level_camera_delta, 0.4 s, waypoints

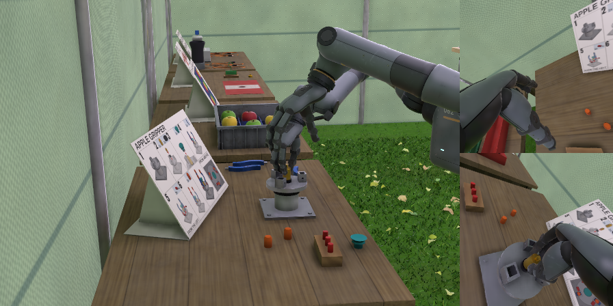R 157 527 1556, 0 100 -3, -74 -2 -68, 15, tips 16 31 123, 25 63 125, 6 61 124, -14 42 57. L 140 353 1245, 0 100 0, 92 0 39, 96, tips 17 13 122, 29 -106 123, 6 -107 125, -18 -107 121. Base. Camera 1510, -1 29 96, 100 2 0

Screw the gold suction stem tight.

R499500499500519501486t502511497i499494498m500496498r500499501 L499500500 B500500500
